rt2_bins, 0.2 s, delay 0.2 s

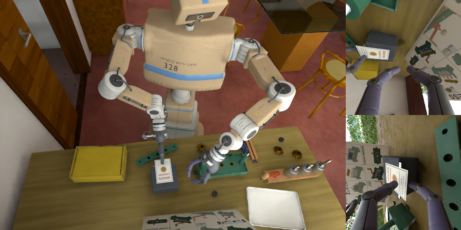R 473 -49 80, 76 21 -62, -59 -16 -79, 23, tips 0 -20 146, 0 19 147. L 575 90 187, 40 -50 -77, 82 56 6, 14, tips 0 16 146, 0 -15 147. Base. Camera 864 6 1047, -56 -3 -82, -12 99 5

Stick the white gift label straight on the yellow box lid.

0 128 128 128 128 128 128 236 128 130 128 128 126 128 128 128 128 128 128 128 226 128 128 128 128 128 128 128 128 128
